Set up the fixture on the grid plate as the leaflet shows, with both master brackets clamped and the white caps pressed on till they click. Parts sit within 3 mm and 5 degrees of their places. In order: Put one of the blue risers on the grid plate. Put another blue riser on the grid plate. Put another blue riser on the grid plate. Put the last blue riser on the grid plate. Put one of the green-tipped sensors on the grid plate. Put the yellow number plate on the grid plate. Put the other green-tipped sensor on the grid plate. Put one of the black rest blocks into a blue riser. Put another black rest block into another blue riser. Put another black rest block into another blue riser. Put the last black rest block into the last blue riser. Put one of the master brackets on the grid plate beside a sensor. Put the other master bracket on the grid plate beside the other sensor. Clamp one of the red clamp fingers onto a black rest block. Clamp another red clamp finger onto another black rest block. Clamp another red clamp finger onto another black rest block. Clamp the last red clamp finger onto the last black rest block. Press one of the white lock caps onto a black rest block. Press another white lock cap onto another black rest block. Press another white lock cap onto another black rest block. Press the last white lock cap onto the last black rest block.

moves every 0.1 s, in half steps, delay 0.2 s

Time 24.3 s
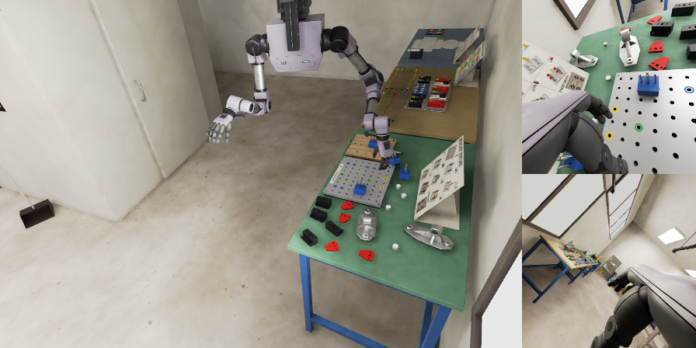C536 R421686580468584456471447420096t515488623i526605624m505606625r484606622l460602603e473694687 L626758596489594531483468593069t515495624i524411626m505411626r489460566l473462559e639672679

L566502516485532509500
L569504511482532506500
L573504504479530503500
L570508501480526499500
L563510497482524498500
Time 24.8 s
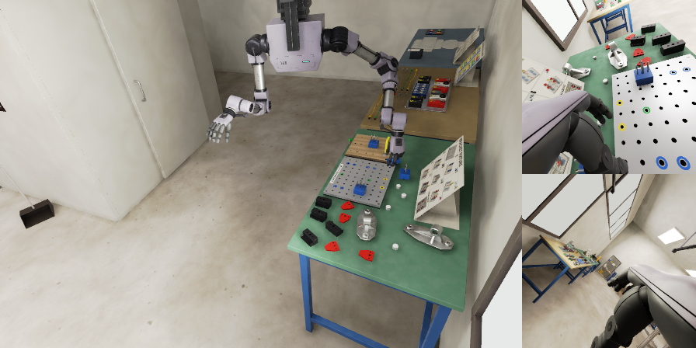C536 R421686580468584456471447420096t515488623i526605624m505606625r484606622l460602603e473694687 L643759601489597523515479597069t515495624i524411626m505411626r489460566l473462559e655655676

L559512494483522496500
L554514489483518494500
L542520488485516492500
L528524486487514493500
L515520489493508496500
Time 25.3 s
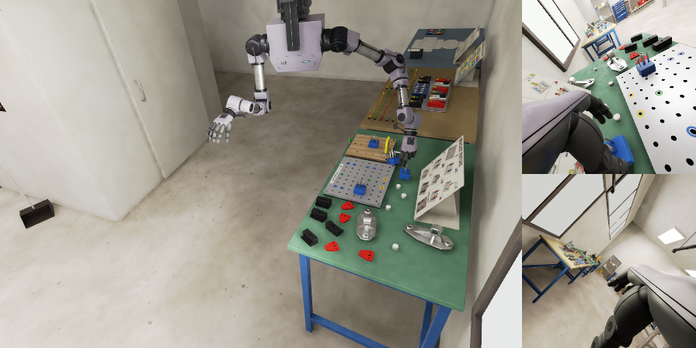C536 R421686580468584456471447420096t515488623i526605624m505606625r484606622l460602603e473694687 L661761599496600507534495594069t515495624i524411626m505411626r489460566l473462559e658650667

L505512495497504497500
hold
hold
hold
L504526501
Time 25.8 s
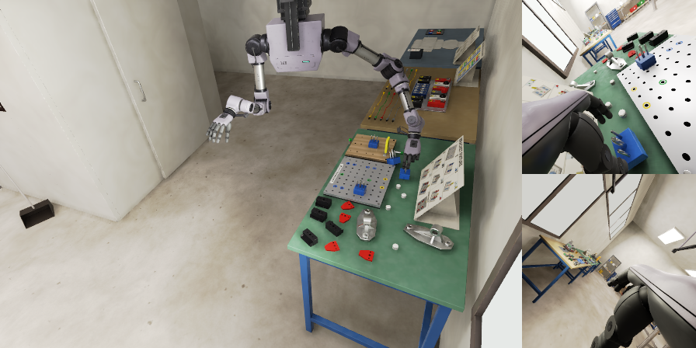C536 R421686580468584456471447420096t515488623i526605624m505606625r484606622l460602603e473694687 L665765596500600501541499591069t515495624i524411626m505411626r489460566l473462559e655655665

L506550501498498500500
L500556500
L502550499
L502548499
L498542500
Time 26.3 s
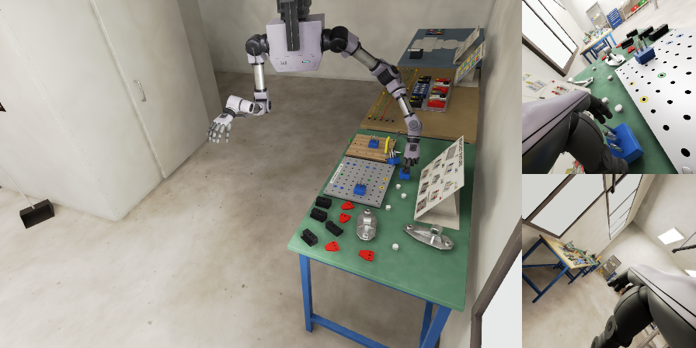C536 R421686580468584456471447420096t515488623i526605624m505606625r484606622l460602603e473694687 L665774597500600500540500592069t515495624i524411626m505411626r489460566l473462559e649664661

L498526500
hold
hold
L501500502
Lt500498500i500501500m500502500
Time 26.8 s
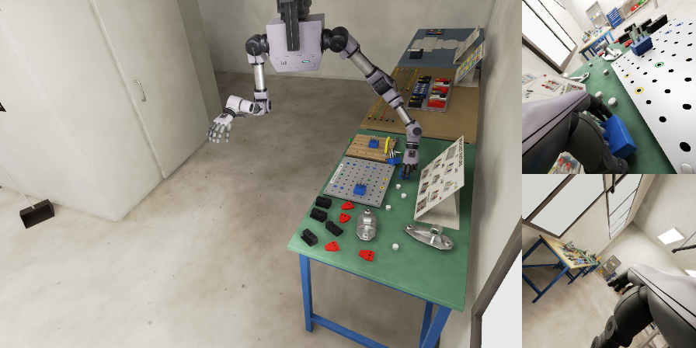C536 R421686580468584456471447420096t515488623i526605624m505606625r484606622l460602603e473694687 L665782596500600500540500592069t515495624i524411626m505411626r489460566l473462559e640671651

Lt500495500i500505500m500505500
Lt500492500i499508500m500508500
Lt500490500i499510500m500510500
Lt500495500i499506500m500507500
Lt500493500i500503500m500503499r500500499l500500499
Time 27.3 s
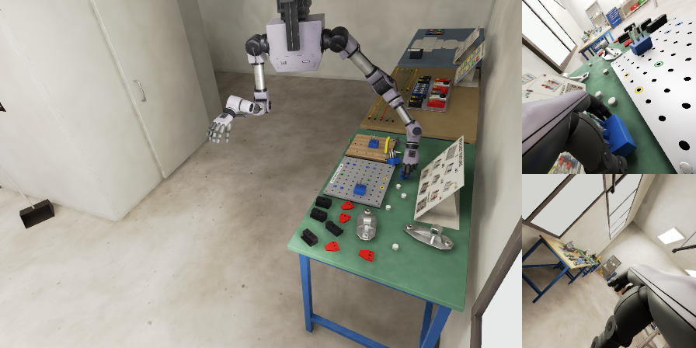C536 R421686580468584456471447420096t515488623i526605624m505606625r484606622l460602603e473694687 L665782597500600500540500592060t515491624i524416626m505416626r489460566l473462559e641671651

Lt501479497i499508499m500508497r500500497l500500498
Lt502465491i499515497m500515495l500500497
Lt503465490i499517497m500516495r500500497
Lt503463489i498521496m500520494r500500497l500500498
Lm500521495l500500498
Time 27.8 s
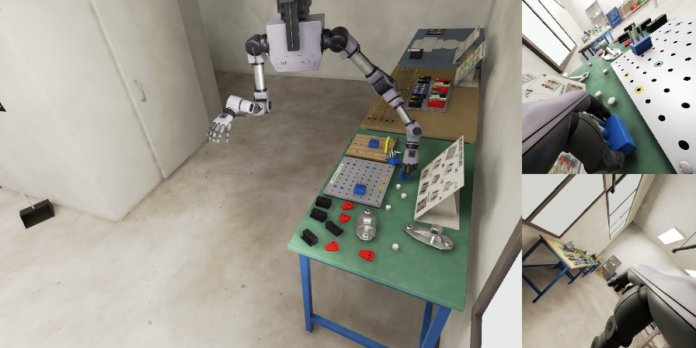C536 R421686580468584456471447420096t515488623i526605624m505606625r484606622l460602603e473694687 L665782597500600500540500592050t515485624i524420625m505419625r489460563l473462557e641671651

Lr500500497l500500498
Lm500520495l500499498
Lt504464490i498519497m500519495r500499497l500499498
Lt504466491i499518497m500518495l500499498
L502488499t503468492i499517498m500517496r500499498l500499498
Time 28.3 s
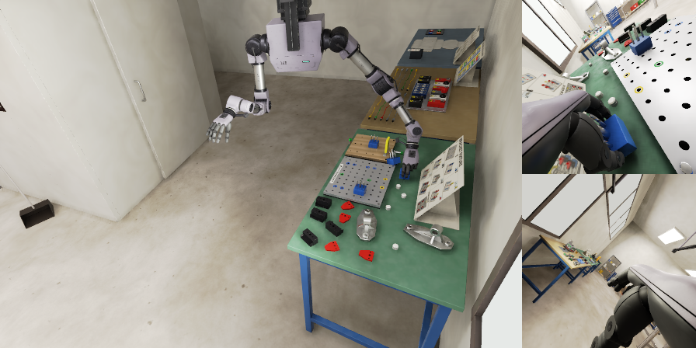C536 R421686580468584456471447420096t515488623i526605624m505606625r484606622l460602603e473694687 L665782597500600500540500592050t515485624i523420625m505420625r489460559l473462554e641671651

L502468499t503469492m500516496r500499499
L494450501500506500500t503470493i499516498r500499499l500499499
L477444502500518500500t503471493i499516497r500499499
L454450501500530502500r500499499
L437462503500536502500m500515496
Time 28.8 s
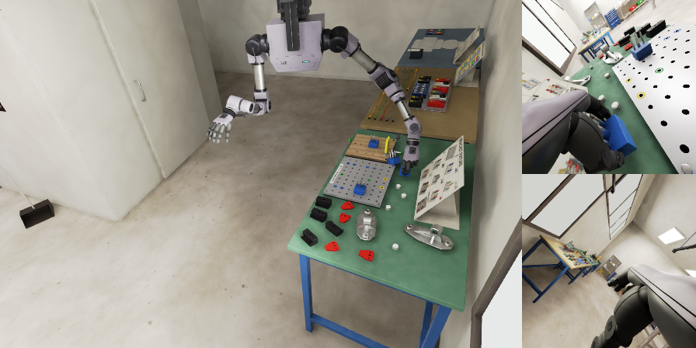C536 R421686580468584456471447420096t515488623i526605624m505606625r484606622l460602603e473694687 L664775597500600500543499590050t515485624i523420626m505420625r488458556l472460551e646666659

L425470504500538502500
L420478505500538500500
L417482502500540500500
L417486502500540502500
L419490503500538502500
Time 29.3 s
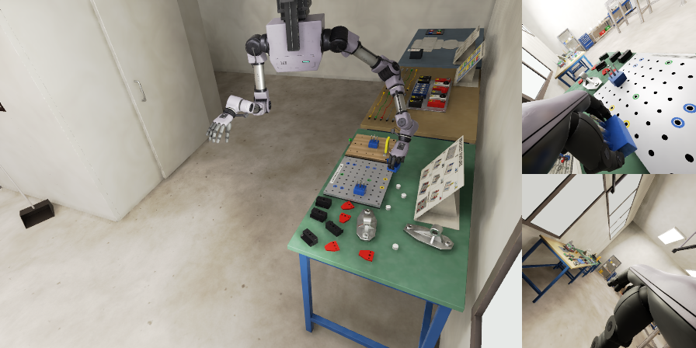C536 R421686580468584456471447420096t515488623i526605624m505606625r484606622l460602603e473694687 L646767598501600500570499571050t515485624i523420625m505420625r488457556l472460551e653659666

L419490501500536500500
L416492498500538500500
L416494498500538500500
L418494496500538502500
L417496496501538502500
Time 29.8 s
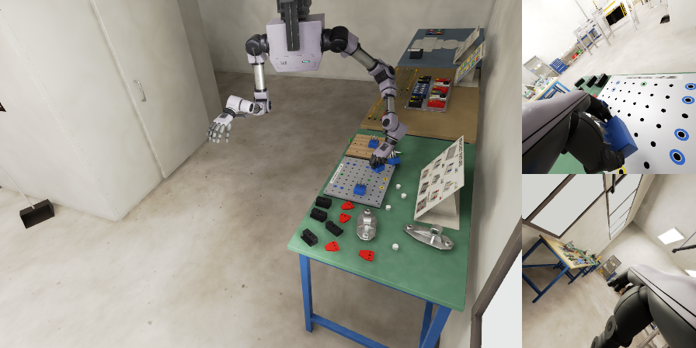C536 R421686580468584456471447420096t515488623i526605624m505606625r484606622l460602603e473694687 L624764598500600500591500542050t515485624i523420625m505420625r488457556l472460551e648664669

L418496492502538500500
L418498490500538500500
L419498486500538500500
L417500484500538500500
L418502480500538500500
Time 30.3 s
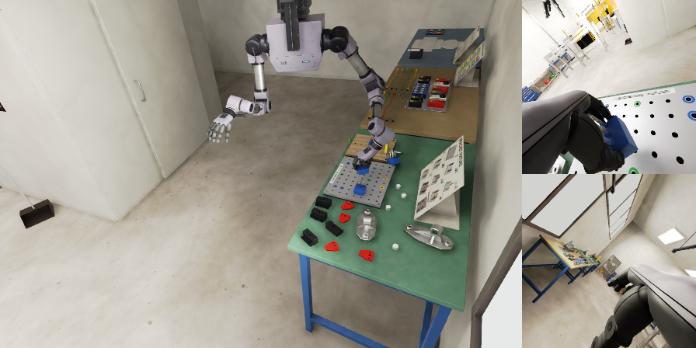C536 R421686580468584456471447420096t515488623i526605624m505606625r484606622l460602603e473694687 L602764597500600500600500508050t515485624i523420625m505420625r488457556l472460551e634677667

L421504476500538500500t504470492m500516496
L420506472500538500500
L425510469500538500500
L432516469502536500500t503468492i499517497
L443520472502532500500
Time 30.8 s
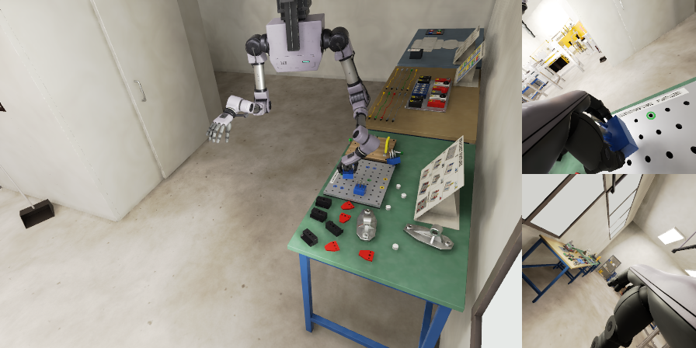C536 R421686580468584456471447420096t515488623i526605624m505606625r484606622l460602603e473694687 L581766591500600500596500473050t516486624i523420625m505421625r488457556l472460551e611689657

L462522480500524500500
L476524490500520500500
L489520495500514498500
hold
hold
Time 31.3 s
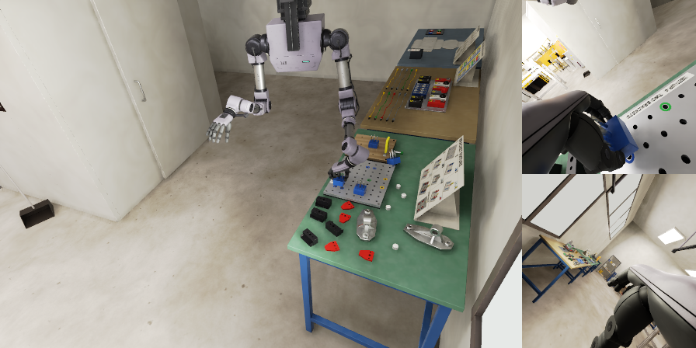C536 R421686580468584456471447420096t515488623i526605624m505606625r484606622l460602603e473694687 L570772585500600501587501450050t516486624i523420625m505421625r488457556l472460551e592691643

L500498500
hold
L498502500498500501500
L498510500496504501500
L500516500
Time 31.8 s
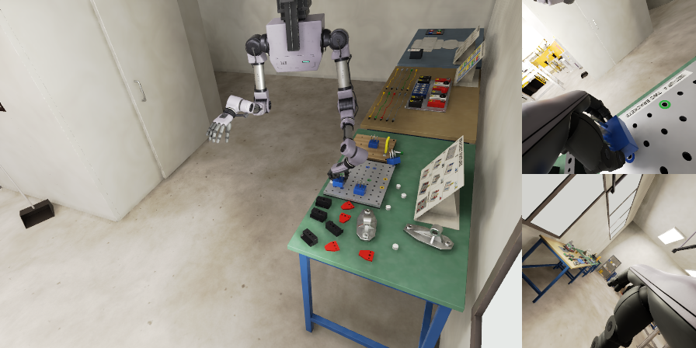C536 R421686580468584456471447420096t515488623i526605624m505606625r484606622l460602603e473694687 L570773585500600500586500449050t516486624i523421625m505421625r488457556l472460551e591691641

L499516498
L500516500
L500516500
L500512498
Lt501468492i499516497
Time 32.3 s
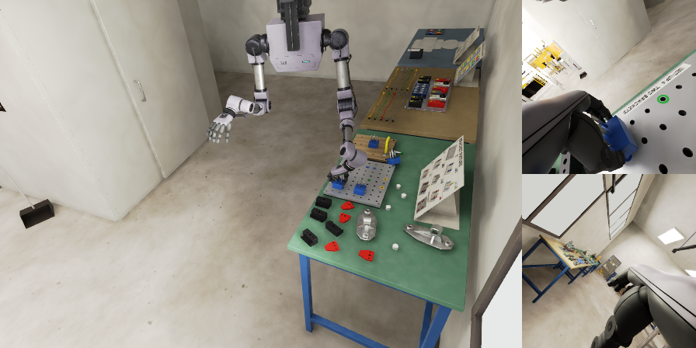C536 R421686580468584456471447420096t515488623i526605624m505606625r484606622l460602603e473694687 L569777585500600499585500448050t516486624i523420625m505421625r488457556l472460551e589690640

L500500500
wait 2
L500502500t501483497i499508499m500508498
Lt501500500i500500501m500501500
Lt500501500i500499500m500499500
hold
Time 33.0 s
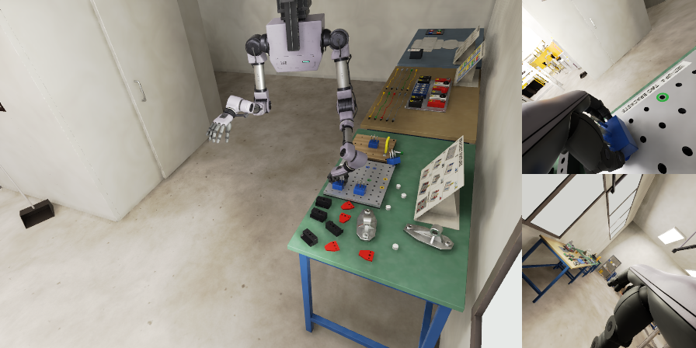C536 R421686580468584456471447420096t515488623i526605624m505606625r484606622l460602603e473694687 L569779585500600499585500448050t516486624i523420625m505421625r488457556l472460551e589690638

Lt500499500i500499500m500499500
Lt499500500i500499500m500499500
Lt500504500i500495500m500495500r500500501
Lt500509500i501493500m500492500r500502505l500501504
Lt500508500i501492500m500492500r500503506
Lt499504500i500496500m500496500r500502507l500501505
Li500499500m500499500r500501505l500501504
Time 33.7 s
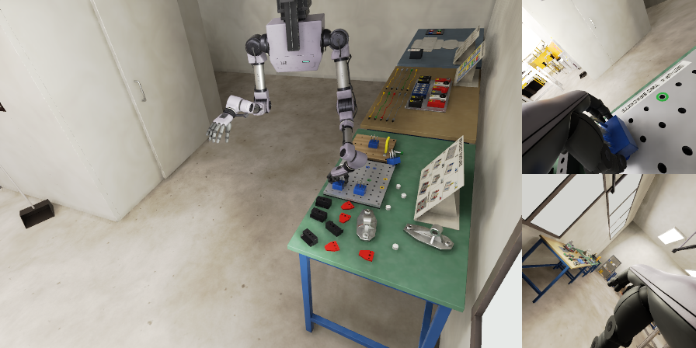C536 R421686580468584456471447420096t515488623i526605624m505606625r484606622l460602603e473694687 L569779585500600499585499448063t516492624i524414626m505414625r488458557l472460552e589690638

Lt500499500i500501500m500501500r500500504l500501504
Lt500499500
Li500501500
hold
hold
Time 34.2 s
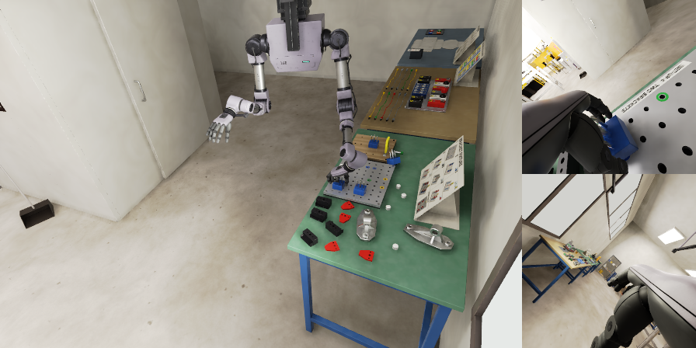C536 R421686580468584456471447420096t515488623i526605624m505606625r484606622l460602603e473694687 L569779585500600499585499448070t515496624i524411626m505411625r489460566l473462559e589690638

L500478500
L500454500
L502434500
L504422501500498500500
L520412503500488502500
L543416509499476506500
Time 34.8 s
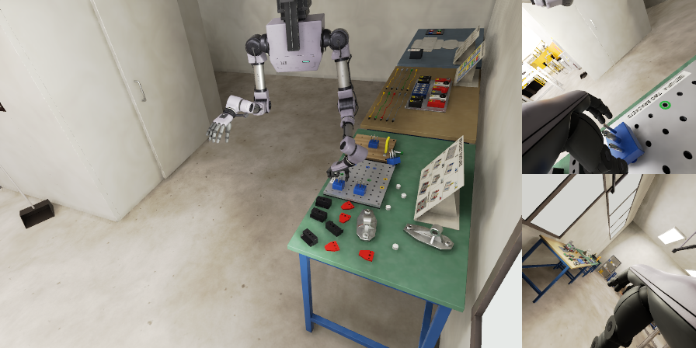C536 R421686580468584456471447420096t515488623i526605624m505606625r484606622l460602603e473694687 L569768585500600498585499448070t515496624i524411626m505411625r489460566l473462559e591691643

L574440518498468508500
L593468523496466507500
L603490525496466507500
L603506525496468507500
L587526522497470505500
